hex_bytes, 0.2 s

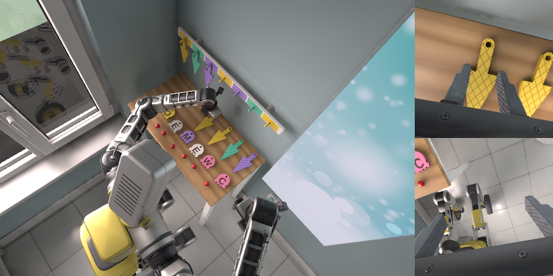R 198 891 121, 0 100 0, 54 0 -84, 110. L 110 1131 656, 16 98 13, 64 0 -77, 36. Base. Camera 1178, 7 90 43, 100 -8 0

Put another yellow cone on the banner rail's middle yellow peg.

8008008008008008000007FF800839800800800AC7800800800
